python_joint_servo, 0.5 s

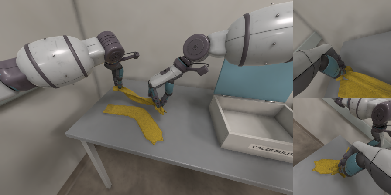R joints -15 127 50 116 128 -42 -35, 651 -142 939, 0 0 -100, 25 97 0, 0, tips 21 48 153, 30 61 155, 5 61 153. L joints 125 30 -80 98 54 -90 74, 853 37 940, 2 0 -100, -98 -17 -2, 0, tips 22 -48 154, 31 -65 155, 7 -61 154. Torso joints 282. Base. Head -10 35. Camera 263 -15 1249, 81 -14 -57, -18 -98 0
right.servo_j([-0.257, 2.216, 0.873, 2.020, 2.243, -0.730, -0.606])
right.gripper.move(0.000)
right.move_thumb(0.021, 0.048, 0.153)
right.move_index(0.030, 0.061, 0.155)
right.move_middle(0.005, 0.061, 0.153)
left.servo_j([2.184, 0.532, -1.401, 1.703, 0.934, -1.562, 1.294])
left.gripper.move(0.000)
left.move_thumb(0.022, -0.048, 0.154)
left.move_index(0.031, -0.065, 0.155)
left.move_middle(0.007, -0.061, 0.154)
torso.move(0.282)
base.move(0.000, 0.000, 0.000)
head.move(-0.177, 0.609)

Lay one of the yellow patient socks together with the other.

right.servo_j([-0.295, 2.261, 0.795, 2.121, 2.129, -0.564, -0.512])
right.move_thumb(0.026, 0.084, 0.136)
right.move_index(0.028, 0.036, 0.142)
right.move_middle(0.007, 0.052, 0.148)
left.servo_j([2.106, 0.628, -1.433, 1.824, 0.879, -1.535, 1.349])
left.move_thumb(0.026, -0.085, 0.136)
left.move_index(0.029, -0.037, 0.143)
left.move_middle(0.007, -0.051, 0.148)
torso.move(0.283)
head.move(-0.178, 0.609)
